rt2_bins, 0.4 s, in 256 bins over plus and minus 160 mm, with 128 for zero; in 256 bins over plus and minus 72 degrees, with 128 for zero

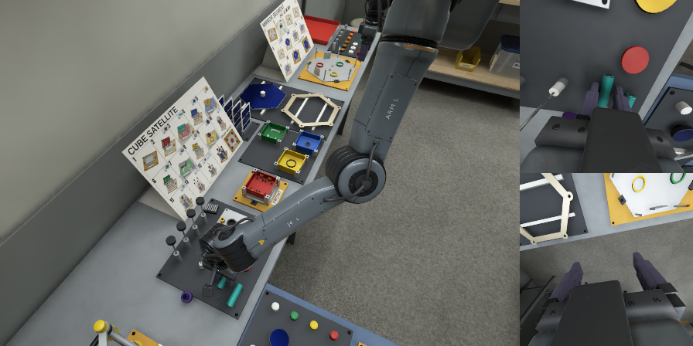R 170 -440 215, 0 0 -100, 0 -100 0, 94. L 275 602 17, 0 1 -100, -100 0 0, 30. Base. Camera 48 858 862, 28 -59 -76, -90 -43 0

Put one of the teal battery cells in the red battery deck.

0 128 128 128 128 128 128 0 128 128 130 128 128 128 175 128 128 128
